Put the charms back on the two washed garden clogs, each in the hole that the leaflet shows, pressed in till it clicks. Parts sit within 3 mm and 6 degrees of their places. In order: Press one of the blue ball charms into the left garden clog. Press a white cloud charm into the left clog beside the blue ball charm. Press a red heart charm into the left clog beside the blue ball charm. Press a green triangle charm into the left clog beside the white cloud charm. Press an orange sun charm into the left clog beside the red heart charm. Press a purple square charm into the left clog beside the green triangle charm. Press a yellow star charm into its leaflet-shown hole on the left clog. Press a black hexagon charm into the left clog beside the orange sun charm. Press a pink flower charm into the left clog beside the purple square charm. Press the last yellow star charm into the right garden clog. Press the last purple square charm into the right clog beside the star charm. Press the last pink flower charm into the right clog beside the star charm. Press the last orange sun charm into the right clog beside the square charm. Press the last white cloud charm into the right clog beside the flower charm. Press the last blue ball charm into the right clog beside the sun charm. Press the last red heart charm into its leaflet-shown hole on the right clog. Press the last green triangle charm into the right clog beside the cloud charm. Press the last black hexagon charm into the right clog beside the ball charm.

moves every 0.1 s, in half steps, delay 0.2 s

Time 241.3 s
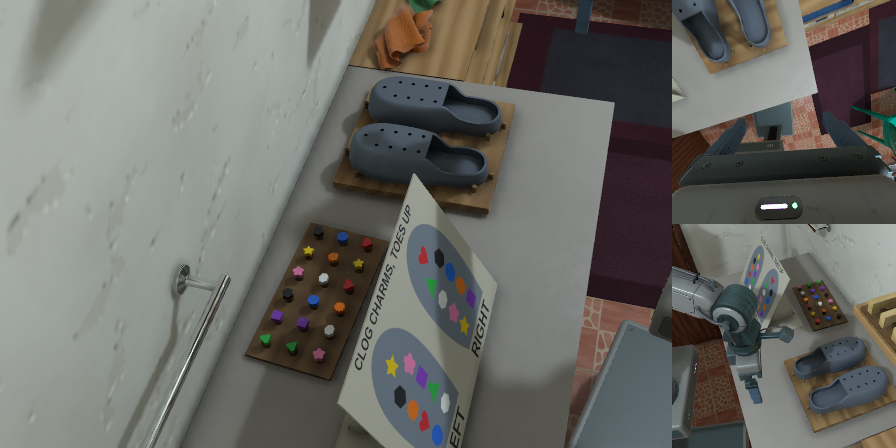C550 R594741563500600500551500586110e648667495

hold
R500494500
R500480500e500482500
R500464500e500464500
R500452500e500454500
R501454501e500456500
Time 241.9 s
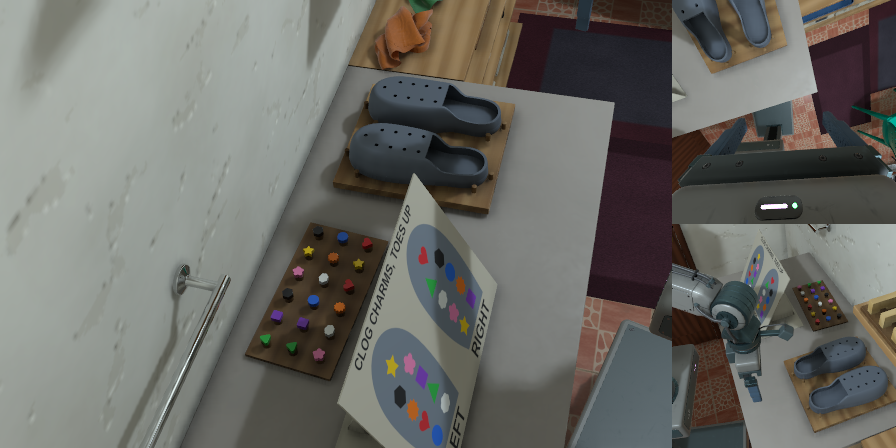C550 R594737563500600500551500586110e648663494

R500460500e500458500
R500474500e499466501
hold
hold
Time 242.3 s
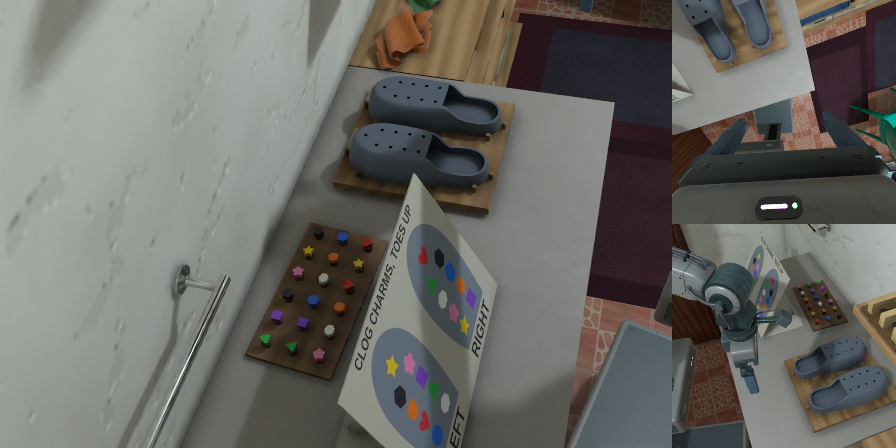C550 R594728563500600500551500586110e648654494

hold
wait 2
B500500502
B500500509
B500500520
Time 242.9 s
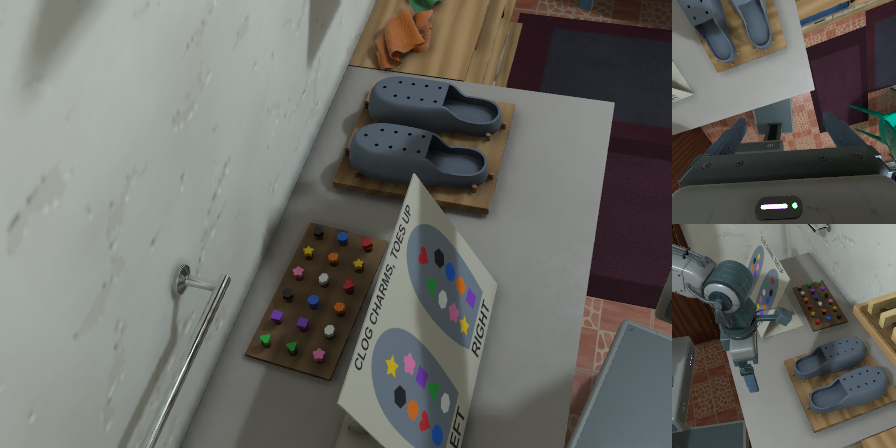C550 R594728563500600500551500586110e648654494

R499500499 B500500533
B500500544
B500500553
B500500561
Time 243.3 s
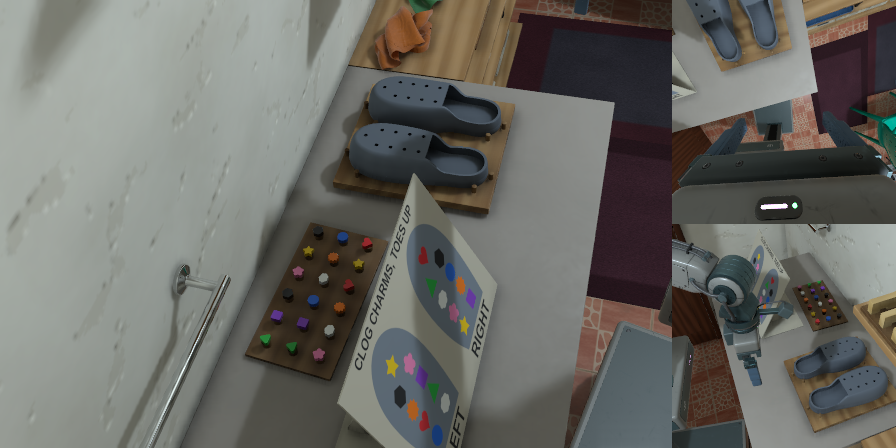C550 R588728558500600500545500589110e647654492

R499500498 B500500568
B500500574
B500500579
B500500582
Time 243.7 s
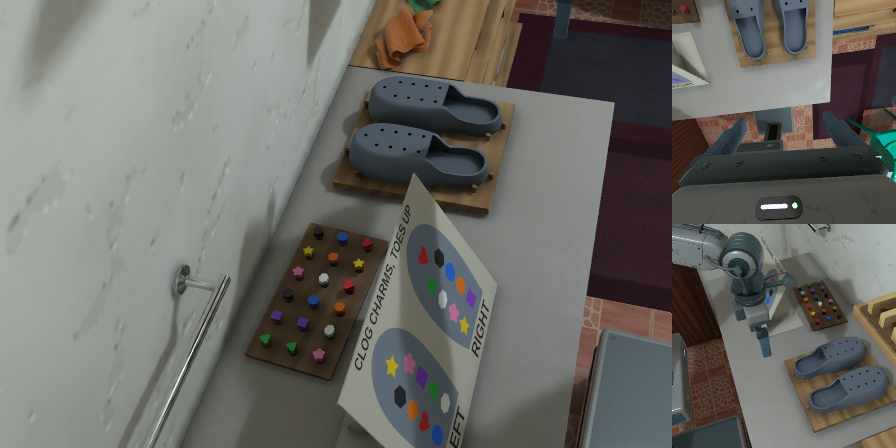C550 R574728541500600500528500596110e643654487

B500500583
B500500583
B500500581
B500500577
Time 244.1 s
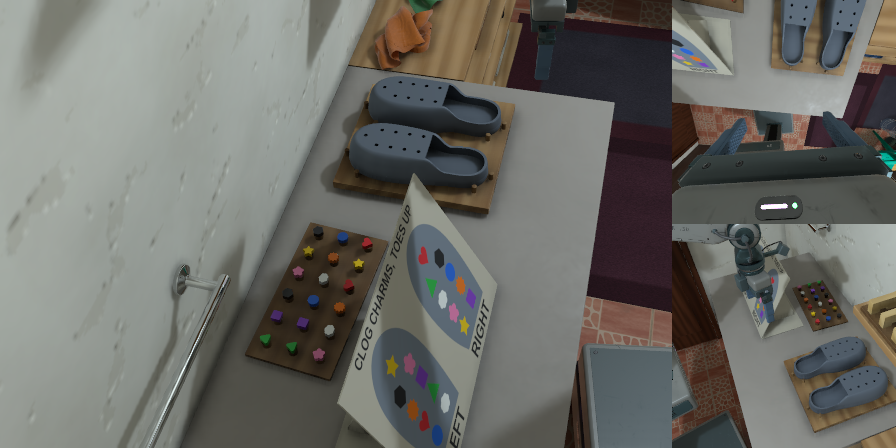C550 R560728516500600500505500600110e640654480

B500500572
B500500565
B500500557
B500500547
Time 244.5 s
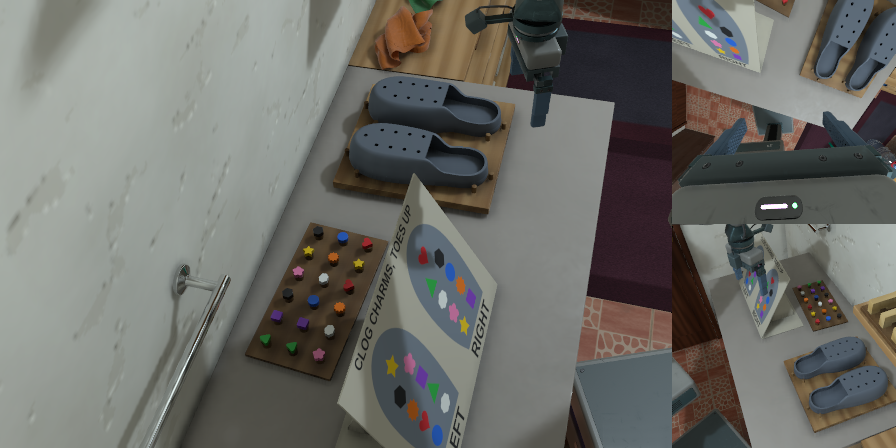C550 R553728491500600500483500599110e639654473

B500500537
R500500502 B500500527
B500500515
R500500504 B502500502
